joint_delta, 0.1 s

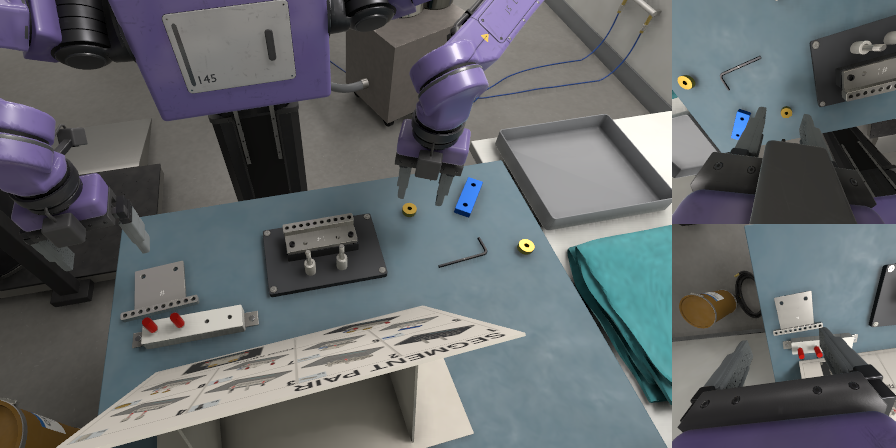R joints 145 50 43 116 -33 -92 73, 440 -222 1041, 0 1 -100, -5 100 1, 94. L joints 143 62 43 123 -41 -95 51, 417 255 1013, 0 -1 -100, -45 -89 1, 50. Torso joints 743. Base. Camera 817 40 1537, -57 10 -81, 21 98 -2

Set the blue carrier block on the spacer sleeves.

R499499500500499501501501 L571685445537480346439500 B500500500
